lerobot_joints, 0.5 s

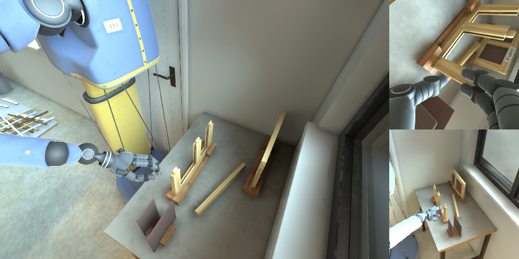R joints 29 83 -81 134 5 -17 43, 512 -267 186, 58 55 -60, 29 55 79, 23, tips 0 -23 176, 15 22 178, -15 22 178. Torso joints 925. Base. Camera 921 -527 929, -42 55 -72, 79 62 2
{"j1.pos": 29.4, "j2.pos": 82.7, "j3.pos": -81.5, "j4.pos": 133.8, "j5.pos": 4.7, "j6.pos": -17.3, "j7.pos": 42.9, "grip.pos": 15, "thumb_x.pos": 0.0, "thumb_y.pos": -23.3, "thumb_z.pos": 176.2, "index_x.pos": 15.2, "index_y.pos": 22.3, "index_z.pos": 178.0, "middle_x.pos": -15.2, "middle_y.pos": 22.1, "middle_z.pos": 178.1, "t1.pos": 925.0, "forward.pos": 0.0, "left.pos": 0.0, "turn_left.pos": 0.0}

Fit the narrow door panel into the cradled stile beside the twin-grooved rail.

{"j1.pos": 42.9, "j2.pos": 85.2, "j3.pos": -71.0, "j4.pos": 128.5, "j5.pos": -36.9, "j6.pos": -7.5, "j7.pos": 18.3, "grip.pos": 15, "thumb_x.pos": 0.0, "thumb_y.pos": -23.5, "thumb_z.pos": 176.3, "index_x.pos": 15.2, "index_y.pos": 22.6, "index_z.pos": 178.0, "middle_x.pos": -15.2, "middle_y.pos": 22.2, "middle_z.pos": 178.2, "t1.pos": 924.9, "forward.pos": 0.0, "left.pos": 0.0, "turn_left.pos": 0.0}
